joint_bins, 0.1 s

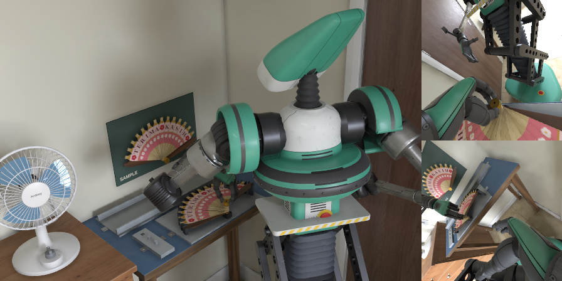R joints -55 24 5 134 80 -49 25, 181 -84 108, -17 96 -23, 85 2 -53, 96, tips 15 -12 123, 21 106 124, 4 106 125, -13 107 122, -28 104 102. L joints 24 45 -36 100 88 -92 -87, 341 176 78, -4 -2 -100, 51 86 -4, 16, tips 16 -32 124, 23 -65 126, 6 -61 125, -10 -42 57, -21 -41 52. Torso joints 338. Base. Camera -1118 473 1015, 89 -16 -42, -20 -98 -6

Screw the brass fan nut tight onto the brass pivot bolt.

128 128 128 129 128 128 128 255 128 128 128 128 128 128 128 128 128 128 128 128 128 128 128 145 124 108 120 130 115 104 3 128 128 128 128 128 128 128 128 128 128 128 128 128 128 128 127 128 128 128
